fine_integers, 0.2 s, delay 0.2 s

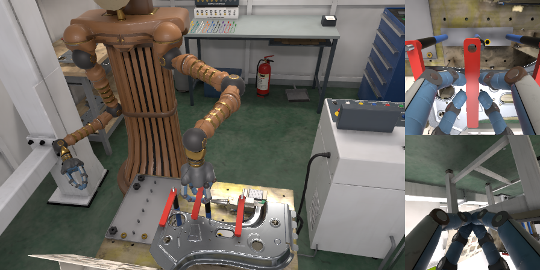R 467 -280 -6, 58 58 -58, -7 74 67, 6, tips 0 -14 178, 11 -2 178, 1 11 178, -10 -1 179. L 775 467 342, 0 -1 -100, -65 76 -1, 32, tips 0 27 177, 25 -2 177, 2 -25 178, -26 1 178. Base. Camera 1513 615 1233, -78 -12 -62, -12 99 -5
46661,-27953,-585,2108,23510,9382,586,0,-1430,17811,1120,-221,17839,91,1116,17828,-1035,-96,17897,77462,46715,34164,10885,-29465,104,3220,0,2672,17744,2524,-176,17750,174,-2508,17761,-2570,137,17751,0,0,0

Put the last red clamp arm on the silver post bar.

46675,-27921,-581,2114,23507,9399,0,0,-1206,17695,725,-317,17663,73,767,17647,-623,-5,17660,78418,48331,32402,10853,-29660,101,1685,0,1794,17286,1422,737,17229,-643,-1496,17252,-1465,-746,17235,0,6,1
